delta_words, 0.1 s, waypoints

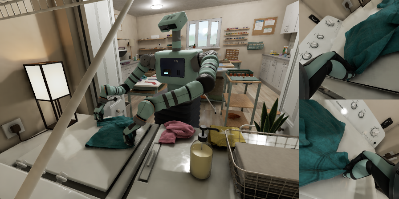R -346 444 844, 1 100 1, -53 1 -85, 0, tips 10 30 105, 18 38 104, 5 42 105. L -117 445 595, 1 100 1, 93 -2 37, 0, tips 11 -31 105, 18 -40 105, 2 -40 104. Base. Camera 470, -2 35 94, 100 6 0

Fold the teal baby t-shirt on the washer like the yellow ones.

R down 2 tipaway 0t505528488i498487493m499492496 L left 1 down 4 near 1 tipaway 0t505474488i498515492m502506497 B500500500
